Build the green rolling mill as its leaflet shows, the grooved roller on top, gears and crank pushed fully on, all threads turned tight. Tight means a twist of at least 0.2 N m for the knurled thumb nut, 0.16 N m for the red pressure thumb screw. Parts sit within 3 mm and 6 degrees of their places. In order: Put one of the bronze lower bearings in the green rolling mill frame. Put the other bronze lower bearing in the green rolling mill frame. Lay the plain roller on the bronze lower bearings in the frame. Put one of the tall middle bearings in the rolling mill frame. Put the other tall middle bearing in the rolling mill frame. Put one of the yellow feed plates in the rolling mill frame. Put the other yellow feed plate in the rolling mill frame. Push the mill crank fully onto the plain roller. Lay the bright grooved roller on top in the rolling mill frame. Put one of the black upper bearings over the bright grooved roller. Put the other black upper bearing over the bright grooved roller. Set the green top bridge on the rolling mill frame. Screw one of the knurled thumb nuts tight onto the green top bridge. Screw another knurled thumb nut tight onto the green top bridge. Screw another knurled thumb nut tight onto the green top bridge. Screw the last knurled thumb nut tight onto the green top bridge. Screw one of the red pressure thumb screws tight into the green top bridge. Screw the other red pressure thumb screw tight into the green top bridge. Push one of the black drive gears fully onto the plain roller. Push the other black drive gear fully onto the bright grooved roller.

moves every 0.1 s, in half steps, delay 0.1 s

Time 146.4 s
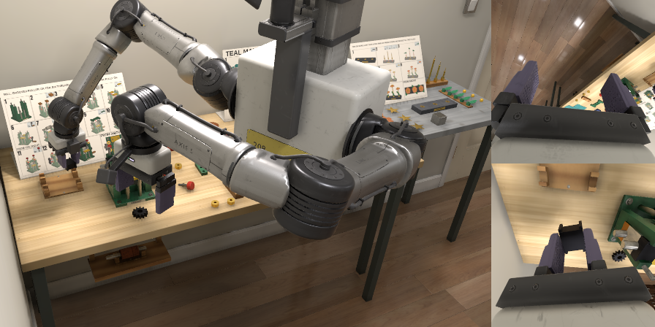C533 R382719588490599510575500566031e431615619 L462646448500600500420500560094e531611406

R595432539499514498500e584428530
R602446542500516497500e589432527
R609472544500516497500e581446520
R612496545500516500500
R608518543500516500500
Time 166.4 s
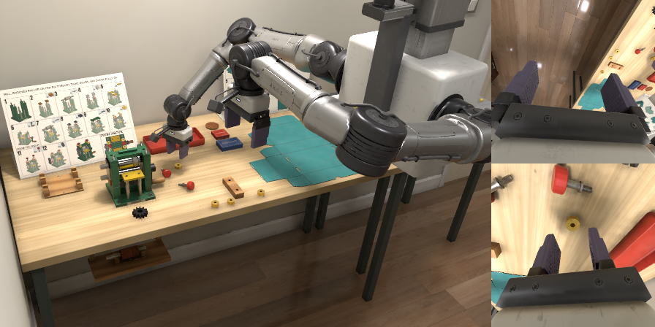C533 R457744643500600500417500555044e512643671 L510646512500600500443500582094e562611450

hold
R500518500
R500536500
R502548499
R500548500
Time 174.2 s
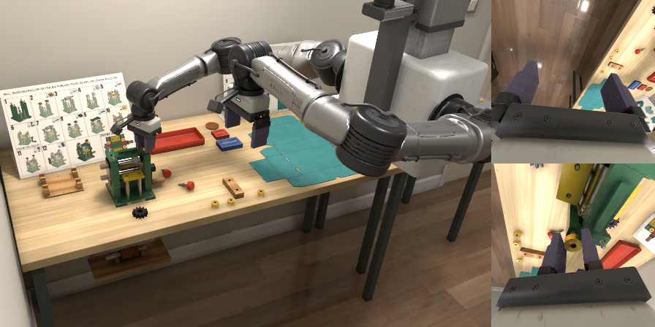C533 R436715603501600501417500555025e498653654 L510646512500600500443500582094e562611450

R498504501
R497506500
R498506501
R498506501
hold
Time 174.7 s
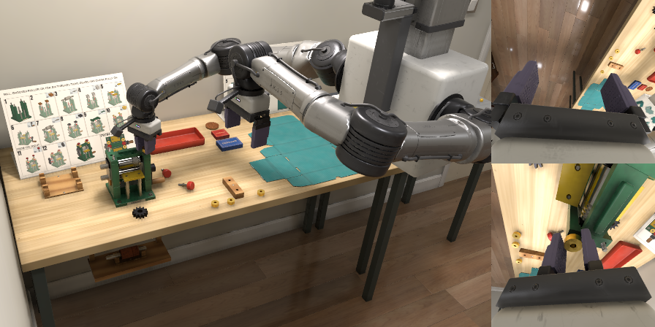C533 R436716603501600502417500555026e498654653 L510646512500600500443500582094e562611450

hold
R497504500
R498506501
hold
R501506502
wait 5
R502506499
hold
R500506500 L502500499
R498506501
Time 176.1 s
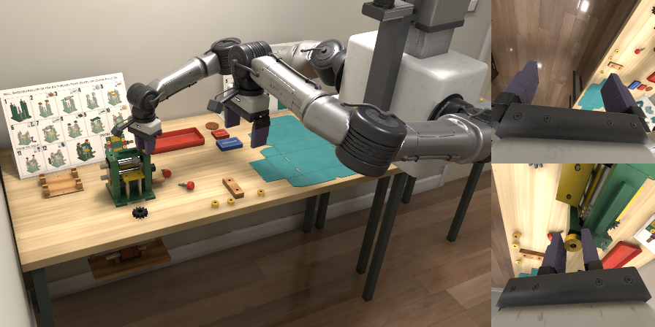C533 R436716603501600501417500555025e498654654 L509646512500600500443500582094e562611450

hold
hold
R500506503
R501506504
R502506503
hold
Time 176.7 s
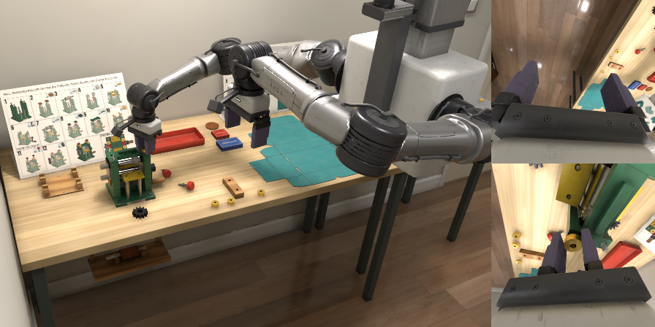C533 R436716603501600501417500555025e498654654 L510646511500600500443500582094e562611450

R504506502
hold
R504506499500500500500
R506508498
R505508496
hold
R504508495
R502508493
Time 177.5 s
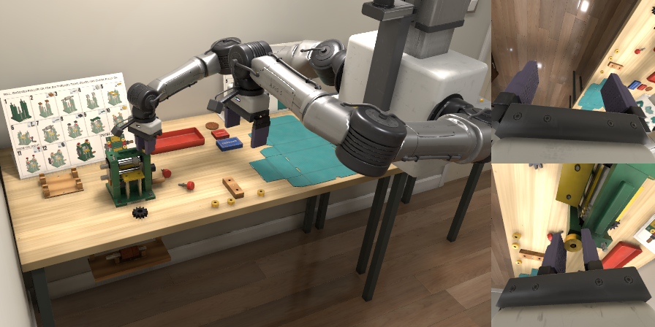C533 R436716603500600501417500555025e498654654 L509646512500600500443500582094e562611450

R501508494
hold
R498508494
hold
R496506495
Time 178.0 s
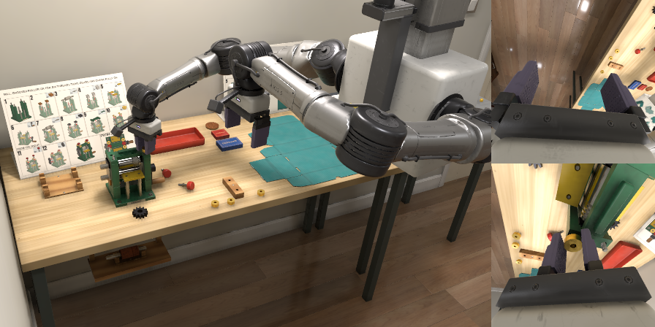C533 R436716603501600502417500555025e498654653 L510646512500600500443500582094e562611450

R495506496
R496506498
R496504498
R500504500
R503504500
R506504501
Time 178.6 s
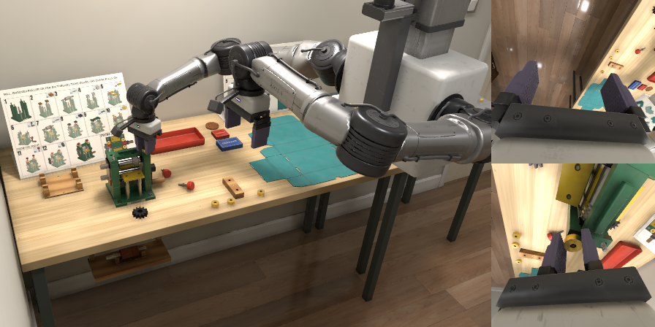C533 R436716603501600501417500555025e498654654 L510646512500600500443500582094e562611450

hold
R506506501
R506508501
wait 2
R508510501
R511510502
hold
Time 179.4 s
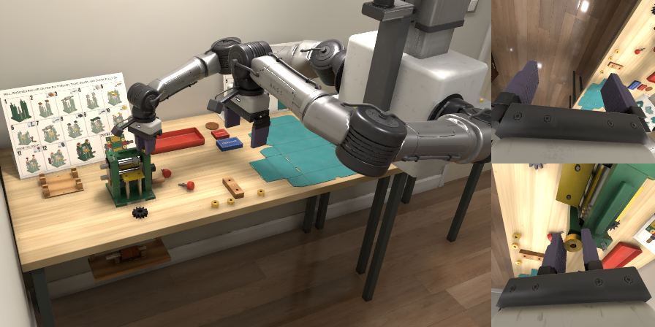C533 R436716603500600501417500555025e498654654 L509646512500600500443500582094e562611450

R513510501
hold
R509512499
R506512498
R506514498499500498500
R508512497
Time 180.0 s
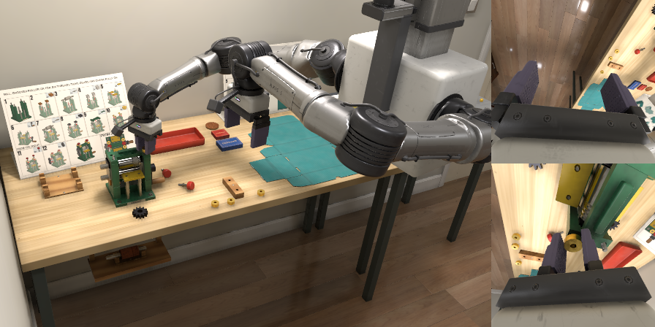C533 R436716603500600501417499555025e498654654 L509646512500600500443500582094e562611450

R510508497
R512506493
R513506491
R513508491
R511510492500498497500
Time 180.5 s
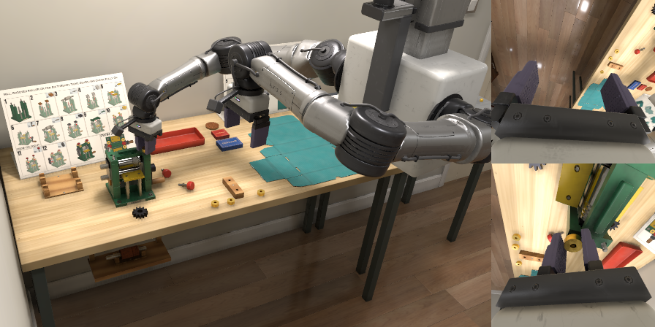C533 R436717603499600500417499556025e498654654 L509646512500600500443500582094e562611450

R511512492
R509512491
R505512494499498498500
R502512496
R502510499
R500510500
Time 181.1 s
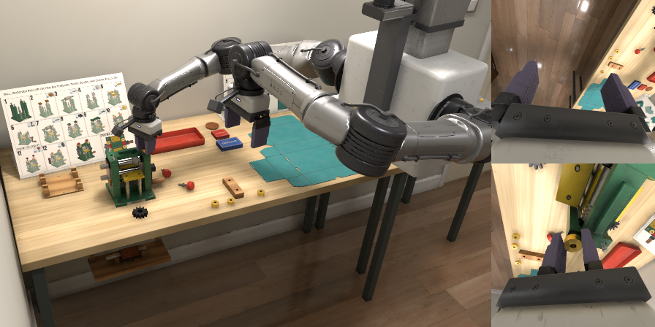C533 R436717603500600501416499555025e498654654 L510646512500600500443500582094e562611450

R501508502
hold
R501506502
hold
R499506498
hold
R497506500
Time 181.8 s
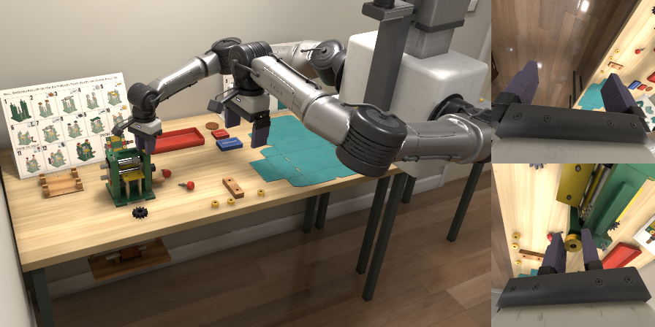C533 R436717603500600500416500555025e498654654 L510646512500600500443500582094e562611450

R494506499
R492506499
hold
R493504500
R496504501
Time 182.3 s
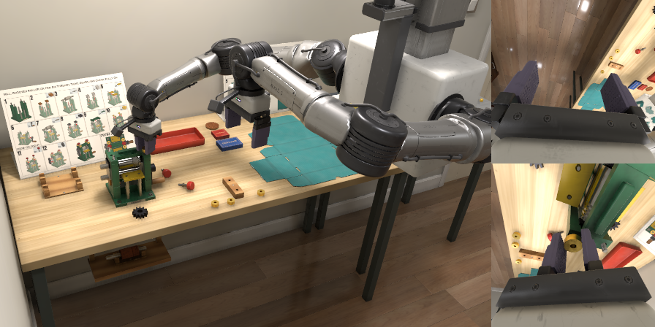C533 R436717603501600501416500555025e498654654 L510646512500600500443500582094e562611450

R500504503
R504502502
R506504501501502502500
R507504500
R507506500
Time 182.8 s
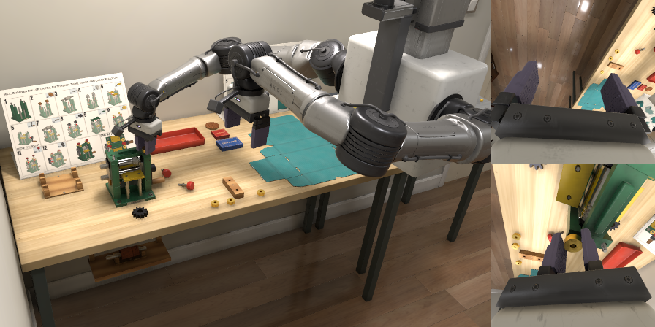C533 R436717603500600500417500555025e498654654 L509646512500600500443500582094e562611450

R507508500
R507510500502498499500
R506510501
R503510500
hold
R504510502
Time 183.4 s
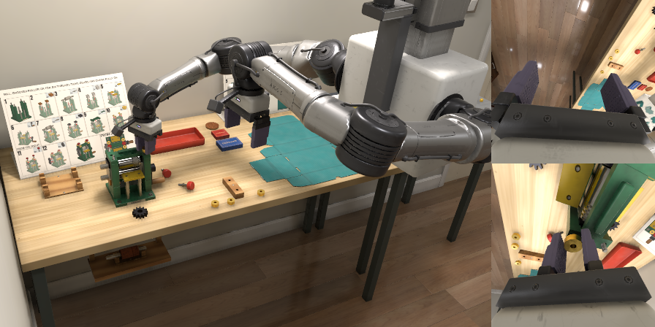C533 R436717603500600500416499555025e498654654 L510646512500600500443500582094e562611450

R505508504
R506508505
R508508504
hold
R508508504
R511510505502502499500
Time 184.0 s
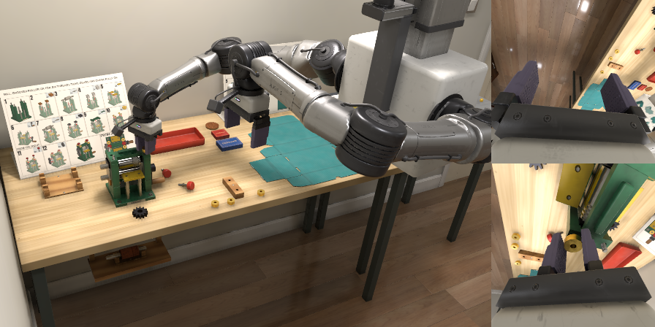C533 R436717603499600500416499555025e498654654 L509646512500600500443500582094e562611450

R512510506502504499500
R511510505502500499500
R508510504500496497500
R507512502
hold
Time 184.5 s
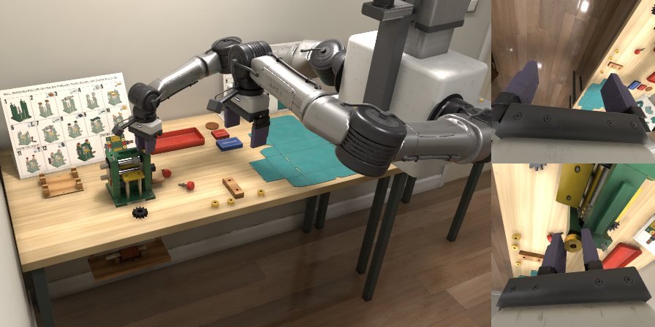C533 R436717603499600500416499555025e499653655 L509646512500600500443500582094e562611450

R504512502502500499500
hold
R504510502
hold
R504508502
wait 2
R505506504500498500500
R507504502500496500500
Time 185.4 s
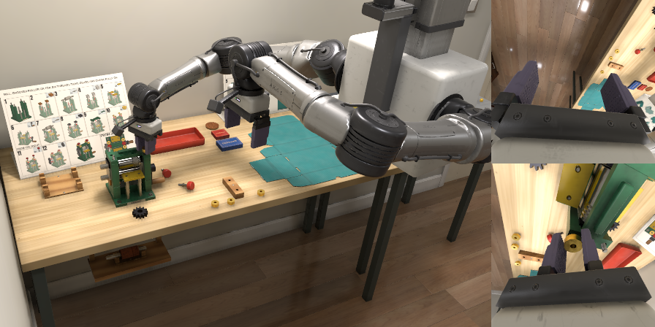C533 R436717603499600500416499555025e498654655 L510646512500600500443500582094e562611450

R507500502502498499500
R508502504502504499500
R510504503502506499500
R510508503
R510512503
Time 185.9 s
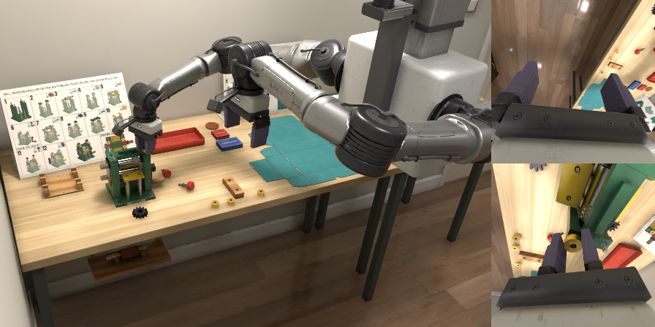C533 R436717603498600499417499556025e499653655 L509646511500600500443500582094e562611450

R510514503
R507514502
R504514502
R503512500
R501510502
hold
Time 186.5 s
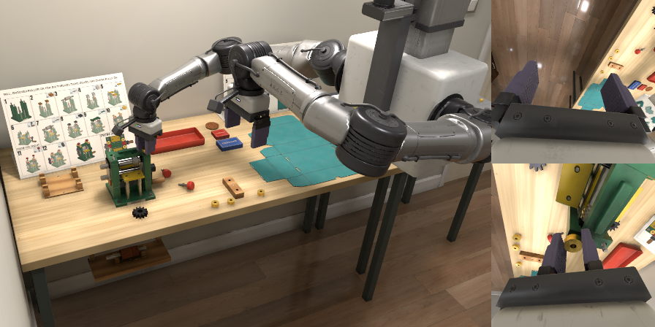C533 R436717603499600500417499556025e499654655 L510646512500600500443500582094e562611450

R503508500
hold
R500506500500496500500
R502508499500492500500
hold
R502506499502500499500
R499506498502506499500
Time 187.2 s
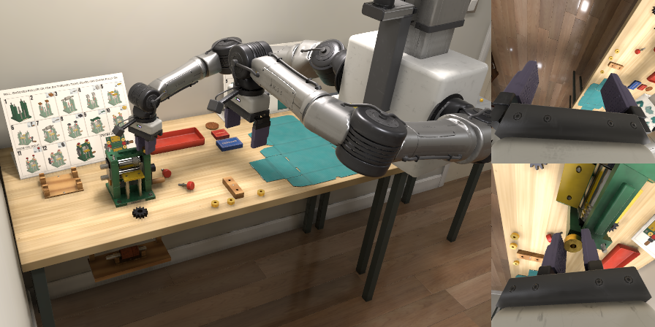C533 R436717603499600500415499553025e499654655 L510646512500600500443500582094e562611450

R499508498500506500500
R500506497500500500500
R499506498500494500500
R497506500498492501500
R499506498498498501500
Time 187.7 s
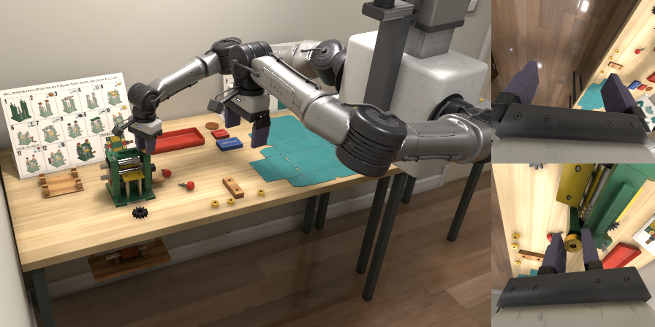C533 R436717603499600500416499554025e498654654 L510646512500600500443500582094e562611450

R500506500500506500500
R498506501500508500500
R498506501500502500500
R500506500500494500500
R500506500500492500500
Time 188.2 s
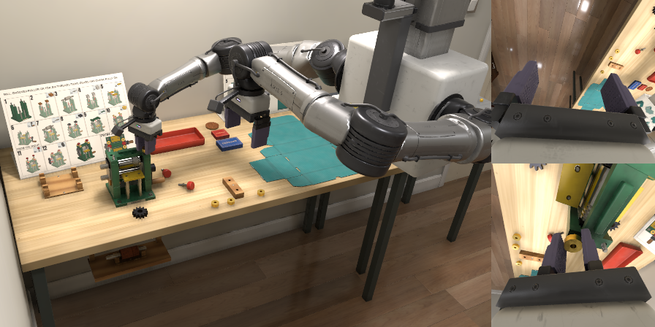C533 R436717603499600500417500555025e498654654 L510646512500600500443500582094e562611450

R501506502500498500500
R503506500500504500500
R502506499500506500500
hold
R500508497500498500500
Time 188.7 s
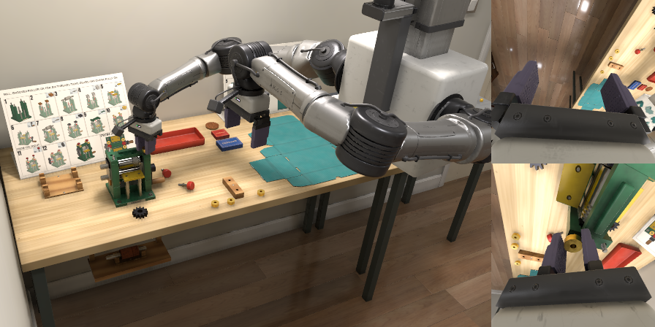C533 R436717603499600500416500555025e498654654 L510646512500600500443500582094e562611450

R502508496500494500500
R500508497
R499506496500500500500
R499506496500506500500
R498508497
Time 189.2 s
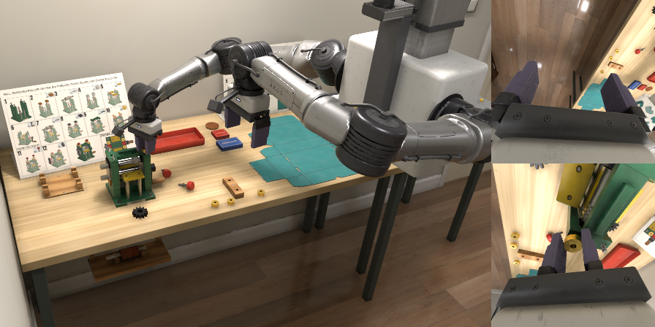C533 R436717603499600500416499554025e498654654 L510646512500600500443500582094e562611450

R498506497500498500500
R496506498500494500500
R496506498498494501500
R497506500498500501500
R496506501500506503500
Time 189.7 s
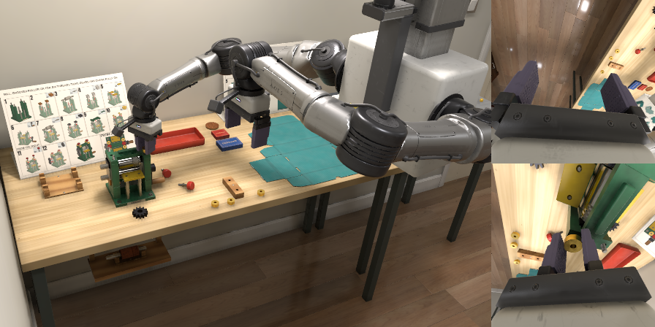C533 R436717603500600500415500553025e498654654 L510646512500600500443500582094e562611450

R496504501501506502500
R497504502500500500500
R500504503498494501500
R500506503501494502500
R500506503501498502500
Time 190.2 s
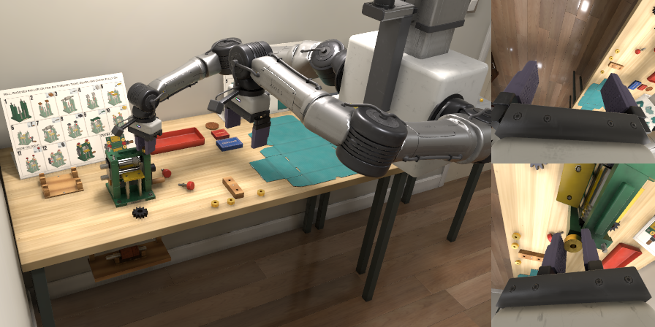C533 R436717603500600499416500554025e498654654 L510646512500600500443500582094e562611450

R501506502500504500500
R502506503500508500500
R504506502501504502500
R504506499500496500500
R504508499502492499500
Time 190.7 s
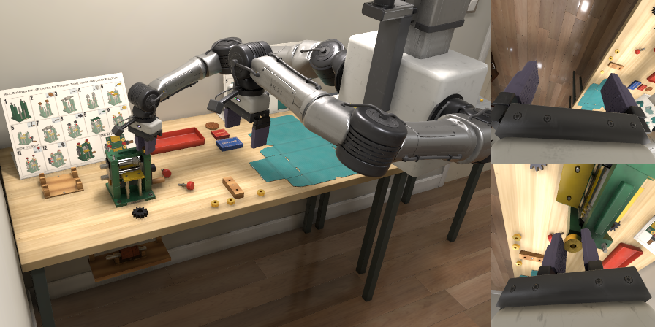C533 R436717603499600499417500555025e499654655 L510646512500600500443500582094e562611450

hold
R505508496502502499500
R505508496500508500500
hold
hold
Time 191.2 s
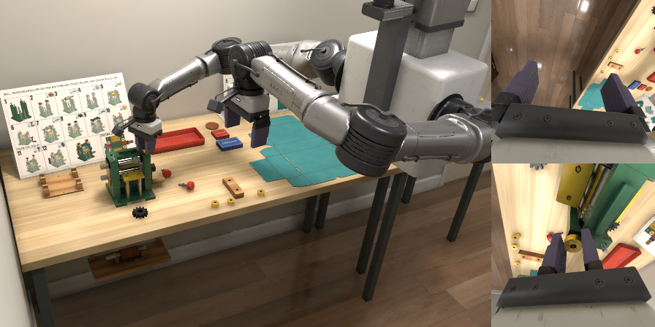C533 R436717603499600500417499555025e499654655 L509646512500600500443500582094e562611450

R505506496500498500510
R504504495500496500504
hold
hold
hold
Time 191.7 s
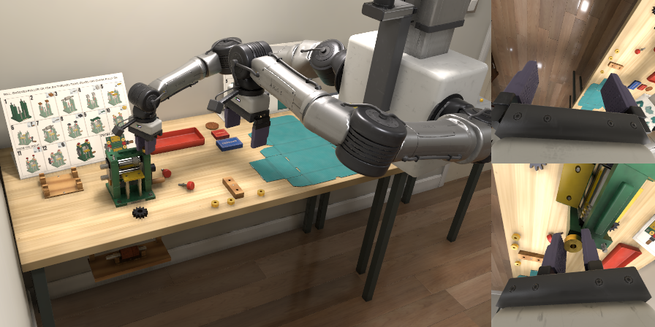C533 R436717603499600500416499555025e499654655 L510646512500600500443500582094e562611450

hold
hold
hold
hold
R495500494500500497497
R481500484
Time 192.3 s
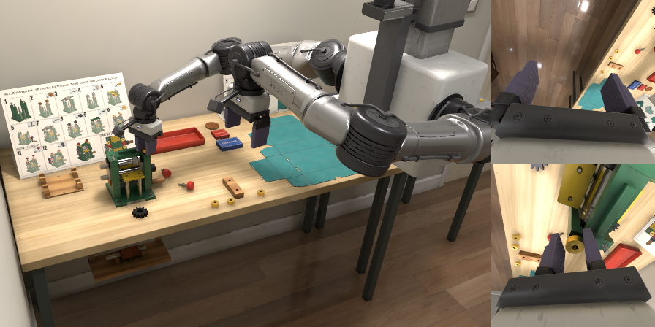C533 R436717603499600500416499554030e498654654 L510646512500600500443500582094e562611450

R479498478500502497500
R493498480
R516500505
R540500545
R544500557
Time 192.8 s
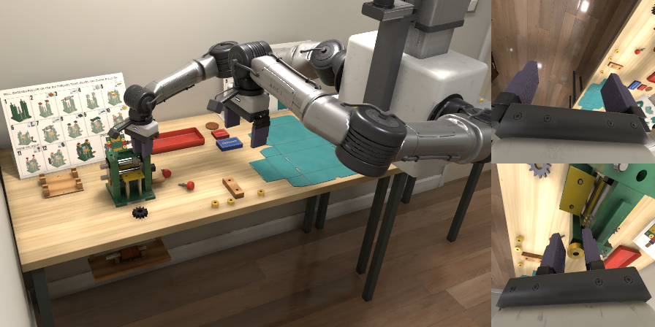C533 R435717601500600500416500555028e497656651 L509646512500600500443500582094e562611450

R521502539
R486502495
R459500451
R459498441
R482498461
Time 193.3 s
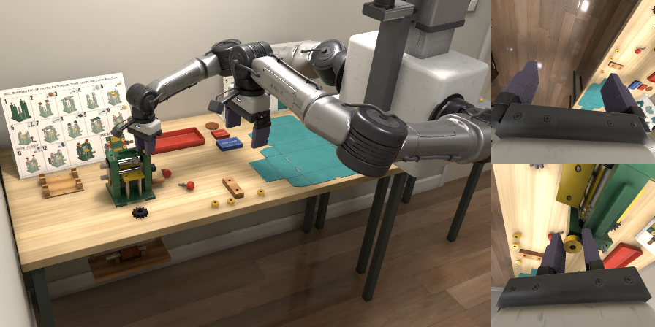C533 R435717601501600500416501555027e498655653 L510646512500600500443500582094e562611450

R516498505
R544500550
R544502560
R520502537
R487502492
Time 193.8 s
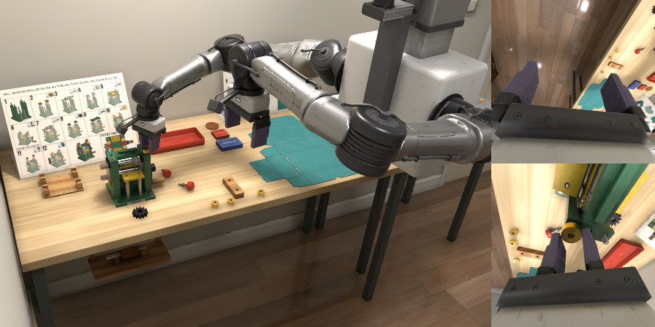C533 R439717607500600500416500555027e500652657 L510646512500600500443500582094e562611450

R457500452
R459498441
R483498463
R518500507
R544502550
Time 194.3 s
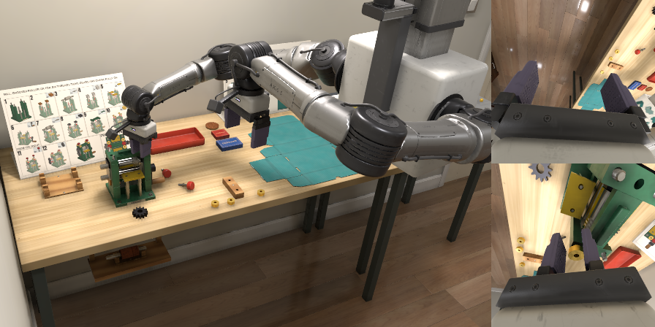C533 R434717598501600500416500555028e496657649 L509646512500600500443500582094e562611450

R544502557
R520502537
R486502495
R460500452
R459498441
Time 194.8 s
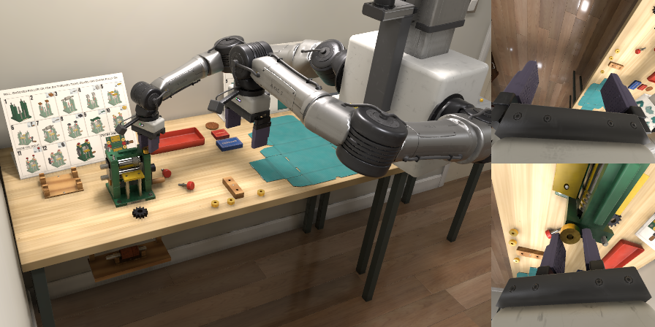C533 R437717605501600500416501555028e500653657 L510646512500600500443500582094e562611450

R482498461
R516500505
R543502548
R545502559
R520502537
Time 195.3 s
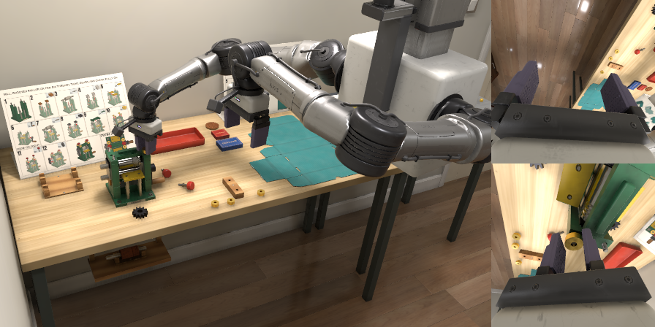C533 R438717605500600500417500555028e499655654 L509646512500600500443500582094e562611450

R485502493
R459500451
R459498441
R482498461
R516500505
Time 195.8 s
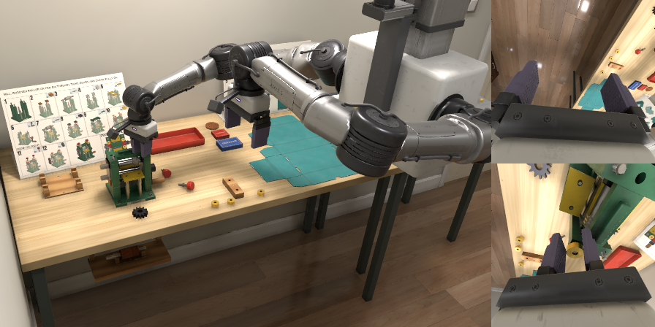C533 R433717599501600500417501555027e496657650 L510646511500600500443500582094e562611450

R544502550
R545502561
R520502537
R487500492
R459498451
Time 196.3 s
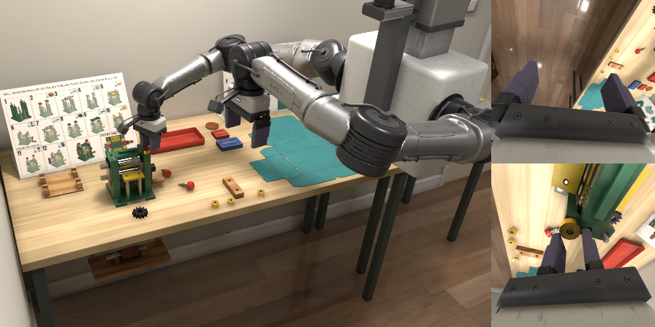C533 R439717608501600500417500555027e501652658 L510646512500600500443500582094e562611450

R463498450
R496498491
R518498521
R515500517
hold
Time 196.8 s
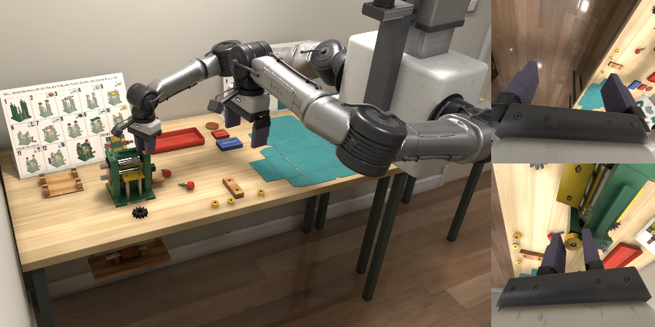C533 R437717603501600500417500555027e498656653 L510646512500600500443500582094e562611450

hold
hold
R487500489
R477500479
R487500475
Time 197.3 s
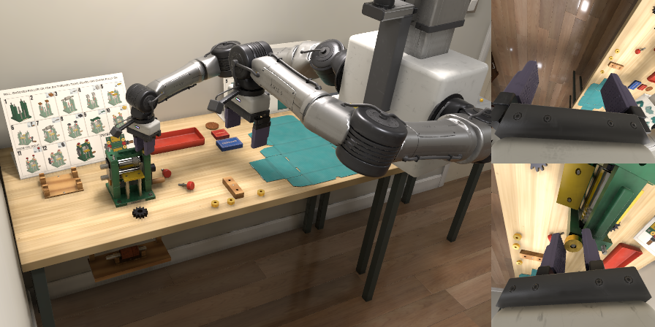C533 R435717602501600500417501555028e498656653 L510646512500600500443500582094e562611450

R503498488
R528500522
R544502550
R531504546
R505504521
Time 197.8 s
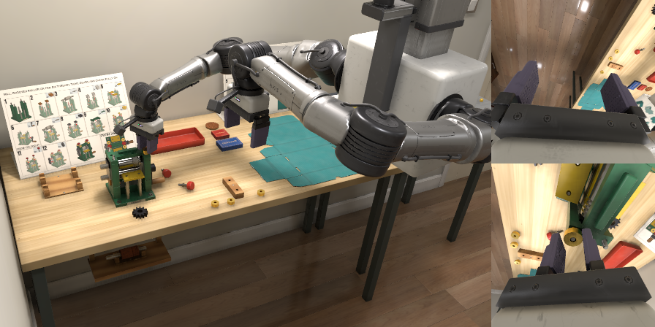C533 R438717606500600500416500555028e500654656 L509646512500600500443500582094e562611450

R475502479e479510471
R458498446
R471496450
R498496477
R528500524
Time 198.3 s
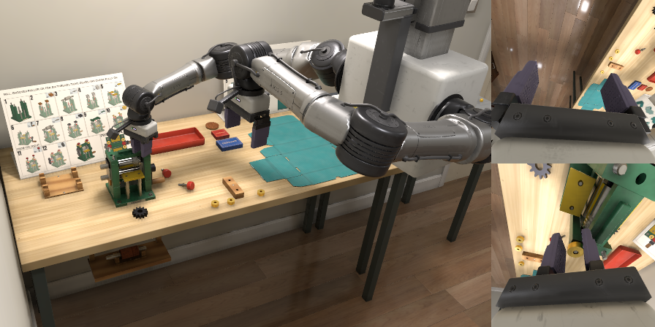C533 R434717599501600500416501555027e496656650 L509646511500600500443500582094e562611450

R544502554
R538504559
R509504526
R474502474
R457498447500500500507
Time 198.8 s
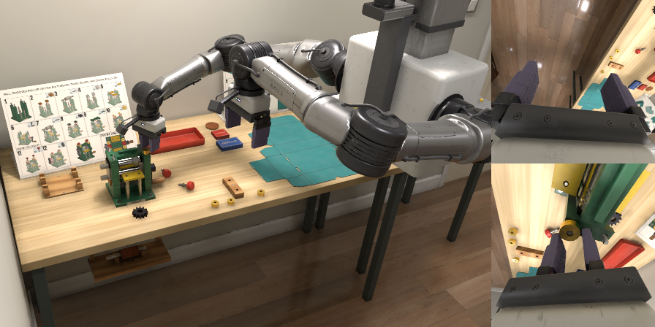C533 R438717607501600500416501555028e500652657 L510646512500600500443500582094e562611450

R478496469
R505496504
R516500518
hold
hold
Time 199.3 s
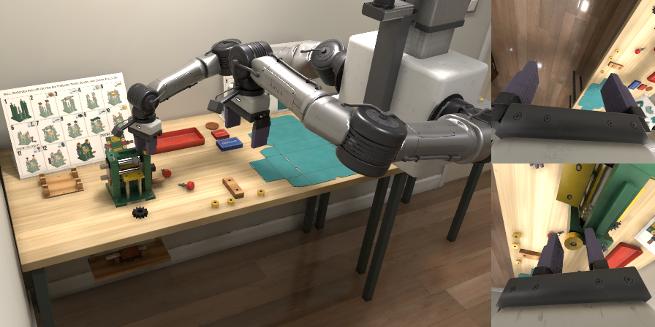C533 R437717603501600500416501555034e498655654 L510646512500600500443500582094e562611450

hold
hold
hold
R506478498
R519456496500500500510
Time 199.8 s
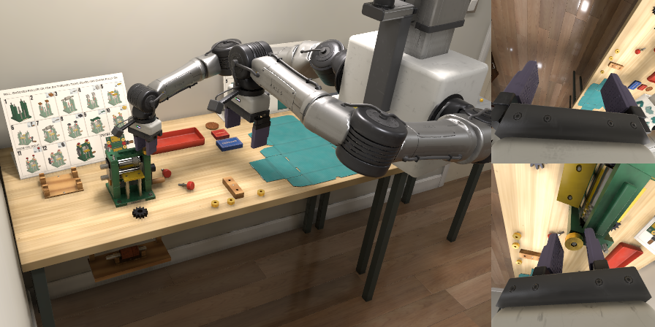C533 R437717603501600500416501555034e498655654 L510646512500600500443500582094e562611450

R552454490
R586470482
R607504477
R610538474
R606564475
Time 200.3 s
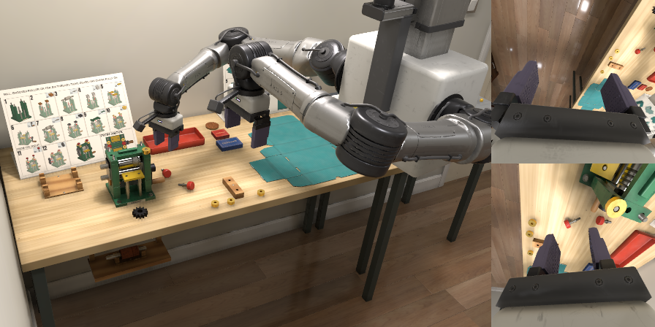C533 R456710599500600500416500555044e503648662 L510646512500600500443500582094e562611450

R597580477
R591586478
R591588478
R586586479
R580580481
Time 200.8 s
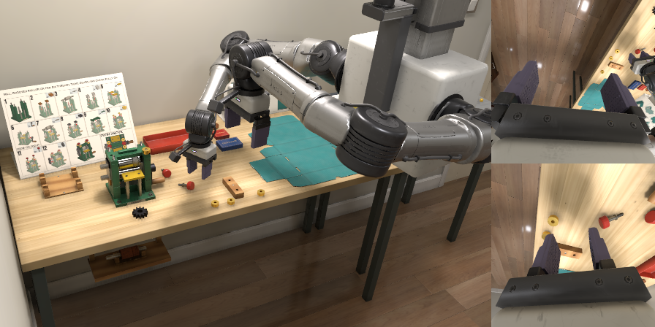C533 R482732593501600500416500555044e506652664 L510646512500600500443500582094e562611450

R562560487
R543540491
R519520496
R506506498
hold
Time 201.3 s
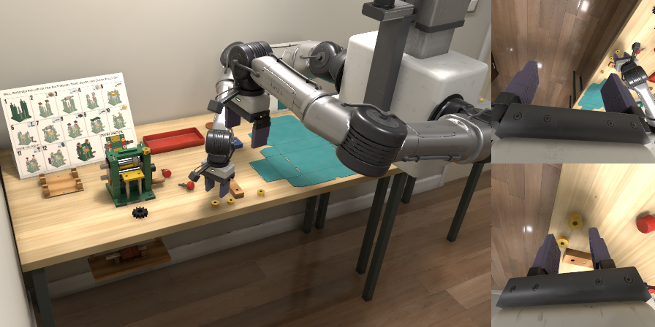C533 R494745590501600500416501555044e507661662 L510646512500600500443500582094e562611450

hold
R497518500
R497536500
R499548498
R498548501
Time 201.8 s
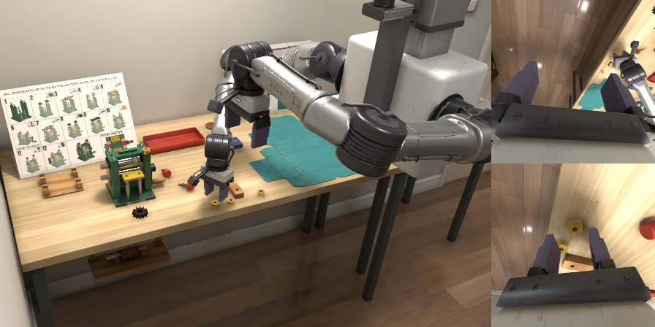C533 R494750590501600500416501555044e507663661 L510646512500600500443500582094e562611450

R498540501
R498528501
R500514500
hold
hold
